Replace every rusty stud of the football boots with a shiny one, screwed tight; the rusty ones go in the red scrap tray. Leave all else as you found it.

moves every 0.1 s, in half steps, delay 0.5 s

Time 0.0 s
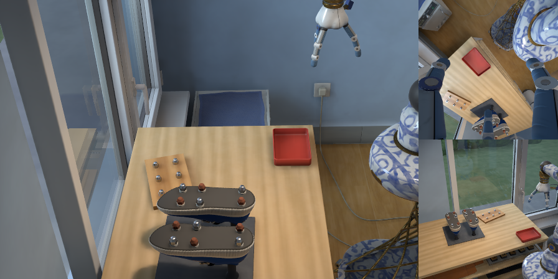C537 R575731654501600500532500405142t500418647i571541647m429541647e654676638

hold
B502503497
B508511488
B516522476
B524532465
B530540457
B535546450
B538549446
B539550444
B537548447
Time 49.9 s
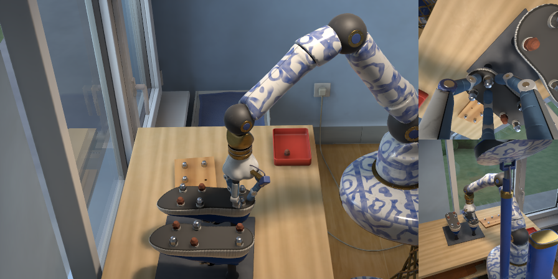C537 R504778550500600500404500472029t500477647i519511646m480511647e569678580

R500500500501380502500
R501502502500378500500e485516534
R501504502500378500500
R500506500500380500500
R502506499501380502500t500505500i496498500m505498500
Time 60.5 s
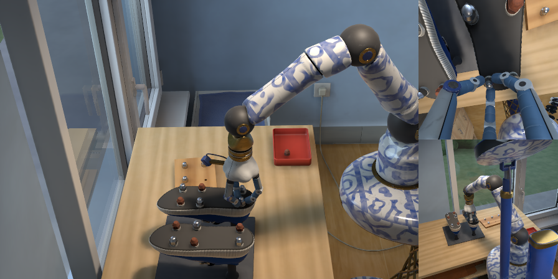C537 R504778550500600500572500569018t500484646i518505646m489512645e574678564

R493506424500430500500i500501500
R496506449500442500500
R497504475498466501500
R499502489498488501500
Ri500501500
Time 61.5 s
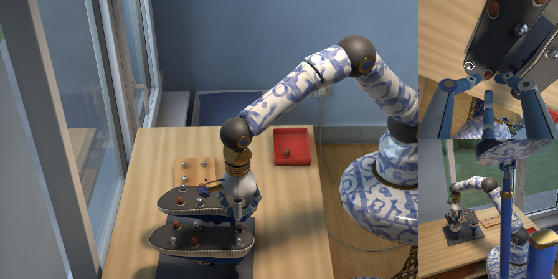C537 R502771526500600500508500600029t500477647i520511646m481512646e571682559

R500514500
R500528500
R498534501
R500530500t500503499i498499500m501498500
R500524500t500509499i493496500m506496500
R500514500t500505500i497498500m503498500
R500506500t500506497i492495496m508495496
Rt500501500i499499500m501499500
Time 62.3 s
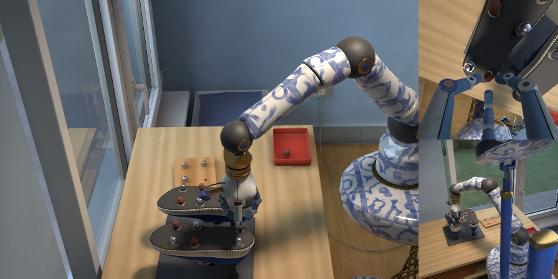C537 R502774526500600500508500600029t500477647i520512646m481512646e570682558

Rt500503501i497498501m502498501
Rt500503499i496497498m505497498
Rt500512493i484491490m516491490
Rt500519487i476486481m525486481
R500500500500492500500t500519488i476486482
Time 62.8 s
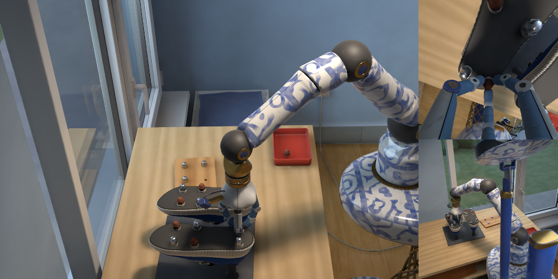C537 R501779526500600500508500600016t500484645i514508645m486508645e568684558

R501498502500450500500t500518489i477487483
R501498502500406500500
R501498502500384500500
R501498502501380502500i481483485m527491482
R502498504501378502500
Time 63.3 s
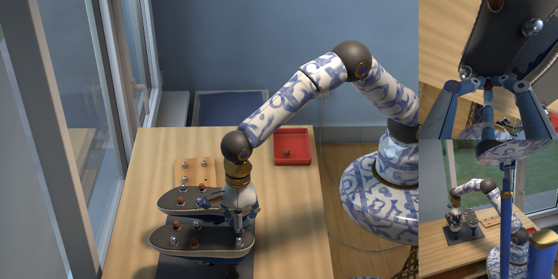C537 R501780526500600500507500600011t500487645i512507645m488507645e568684558

R501498502500380500500i483483485m528492481
R501498502500380500500
R499496503500380500500i479485484m525489482
R498496501500380500500
R498496501500380500500i477487483m523487483e483508530
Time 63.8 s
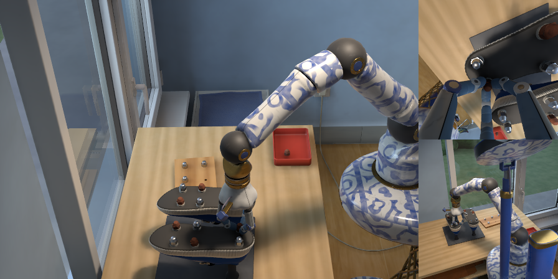C537 R501780526500600500435500576012t500487645i509509644m485504645e566684562

R500496500498380501500
R500496500498378501500
R500496500501380502500
R500494500501382502500
R500494500500380500500
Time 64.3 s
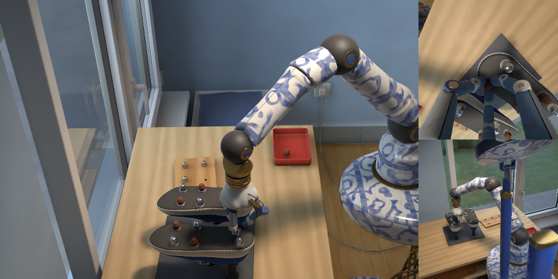C537 R502780526500600500403500475011t500486645i513506645m489508644e563685568

R500496500500380500500
R500494500498380501500
R500494500498380501500t500514492i482490488m518490488e481516531
R500496500499382503500t500505498i494496497m506496497
R501496502499382503500t500499500i501500500m499500500
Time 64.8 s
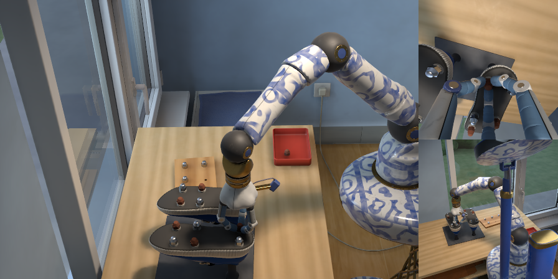C537 R502780526500600500479500402011t500486645i513506645m489507644e559687575

R501496502501380502500i501500500m499500500
R500496500500396500500t500498499m499501499
R500496500500478500500t500498499i502500499
R500496500500568500500t500497500i502501499m499502499
R502494499500612500500i502501499e516482482
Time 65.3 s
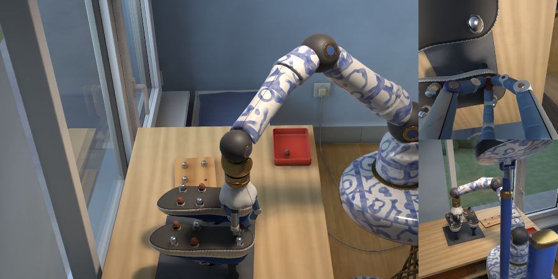C537 R501779526500600500578500438012t500486645i513507645m488508645e554691582

R500494500499620498500t500498501i502502501
R500496500499620498500t500497501i503502501m497501501
R500498500500620500500t500497501m497501502
R502498499502622499500t500497501i502502501m497501502
R500498500499622498500t500498501m497501501
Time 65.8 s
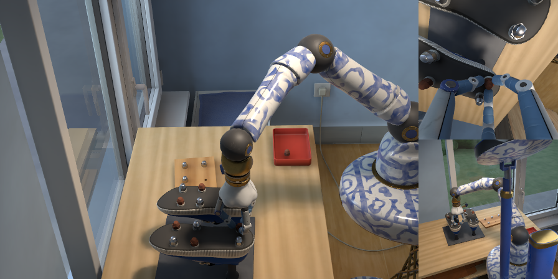C537 R501778526500600500593500464019t500482645i516508645m485509644e554692583

R500500500499620498500i501501501
R500500500500620500500
R500500500502622499500t500499500
R500498500499620498500
R500500500499620498500
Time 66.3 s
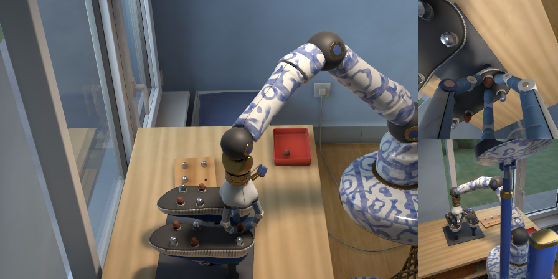C537 R501778526500600500519500402026t500479646i519510646m482511646e558688578

R501500502500620500500
R500498500500620500500e511496482
R500498500500620500500
R500500500500620500500
R502500499500622500500
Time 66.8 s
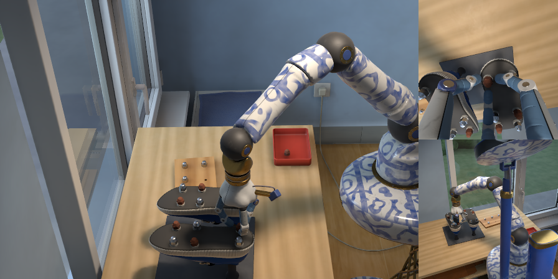C537 R501778526500600500420500440030t500477646i520511647m480511646e562685571

R500500500499620498500
R500502500499620498500
R500504500500620500500
R500506500502620499500t500502500i497499500m502499500
R500504500500620500500t500504500i496497500m503498500
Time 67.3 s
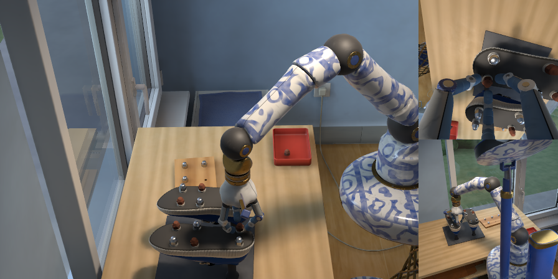C537 R501778526500600500411500546030t500477646i520511647m480511646e565684565

R500502500500612500500t500504500i495497500
R501500502500572500500t500504500i495497500m504498500
Rt500504500i496498500
R500500500500504500500t500504500m504498500
Rt500501500m502499500
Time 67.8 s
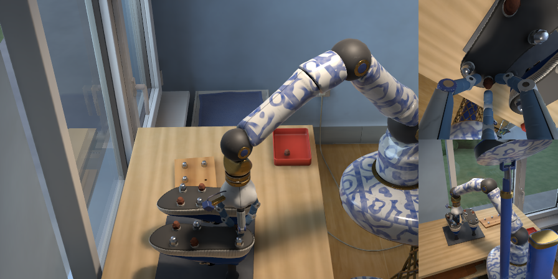C537 R501779526501600500513500599028t500478646i519511647m481511646e569684557

Rt500505497i491495495m508496496
R500500500t500512493i481489488m516491490
Rt500517490i476486483m522487485
Rt500517491i476486483m522487485
R500500500
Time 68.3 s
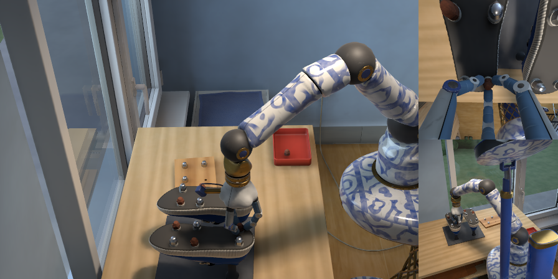C537 R501779526500600499554500584017t500484647i514508647m485509647e570684555

hold
hold
R500500500500450500500t500514493i479488486m519489488
R500498500501400502500t500512494i480489488m517490490
R500498500501382502500i481490488
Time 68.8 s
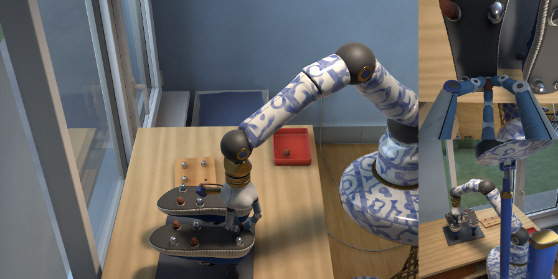C537 R501779526500600500553500585012t500486645i512507646m487508645e570684555

R500500500500380500500m517490489e485500529
R500500500500380500500t500512494m517491490
R500500500500378500500t500511494i482490489m516491490
R500500500500378500500i483491489
R500500500500380500500m515491491
R500500500500380500500t500511495i483491490m515492491
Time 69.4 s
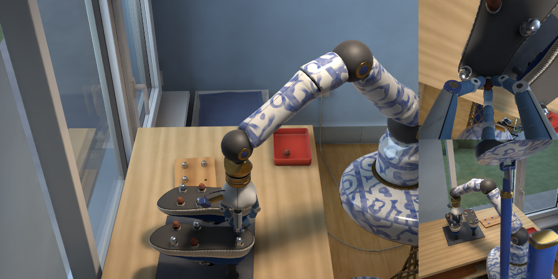C537 R501779526500600500498500600012t500486645i512507646m487507645e569684558

R500500500500380500500
R498500501500380500500
R499500503500378500500
R499500503500380500500
R498500501500380500500e481510531
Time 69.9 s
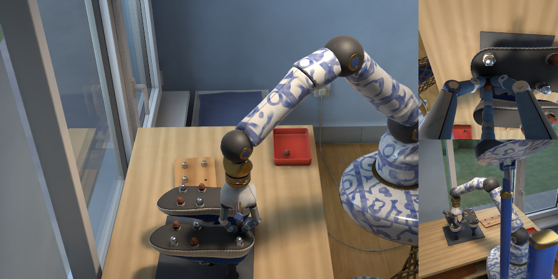C537 R501779526500600500410500543012t500486645i512507646m487507645e565684564

R498500501498378501500
R498500501498380501500
R498500501501380502500
R498500501501380502500
R498500501500380500500i483492490m513492492
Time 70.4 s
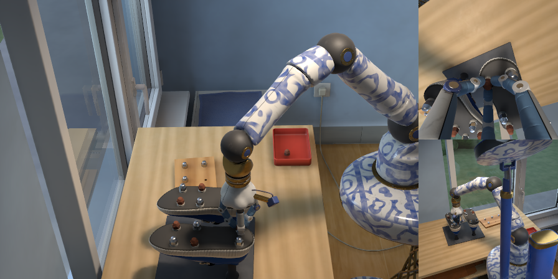C537 R502779526500600500430500429013t500486645i512506646m487507645e560686572

R498500501500380500500t500508496i487494492m510494494
R499500498498378501500t500502499i495498498m504498498
R500500500498378501500t500499500i500499500m499500500e480522529
R500500500498378501500t500498500i501500500m499500500
R500500500501396502500t500498500i502500500m499501500
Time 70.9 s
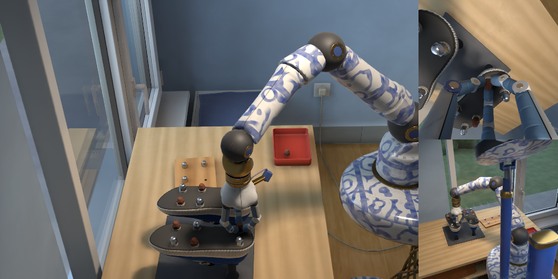C537 R502779526500600500522500403013t500486645i512506646m487508645e557689578

R500498500500478500500t500498500i502500500m499501500
R500496500500568500500t500495500i505502499m497503499
R500494500500612500500t500495500i506503499m495503500
R502494499500620500500t500496501i504503500m496502501
R499496498499620498500t500498501e515484480
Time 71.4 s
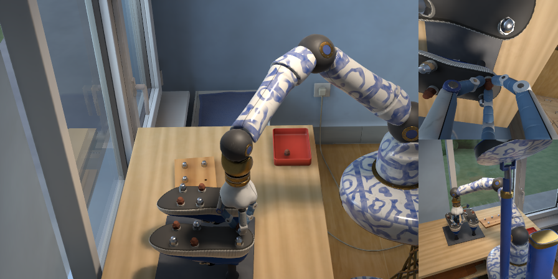C537 R501779526500600500599500487017t500484646i514508647m485508646e551695586

R500498500499620498500
R500498500501622497500
R502498499502620499500
R500500500500620500500
R500500500500620500500
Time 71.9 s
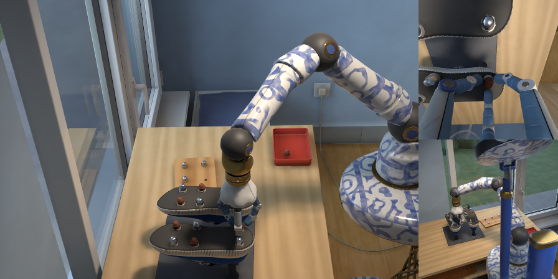C537 R501778526500600500576500435028t500478646i520510646m481511646e555690582

R500500500499622498500
R500498500499622498500
R500498500500622500500
R500500500502620499500
R500500500500620500500e509498482
